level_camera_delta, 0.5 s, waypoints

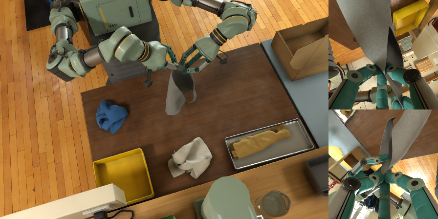R -26 788 533, 56 80 24, -62 20 76, 1, tips 0 -7 146, 7 7 146, -6 7 146. L 12 856 551, -71 59 -38, 47 0 -88, 2, tips 0 7 148, 4 -7 148, -8 -7 149. Base. Camera 1953, -7 91 42, 100 7 0

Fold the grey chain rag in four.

R497494499500500499499t500512493i495494496m504494497 L506512502501500499498t500493497i496507497m508507495 B500500500
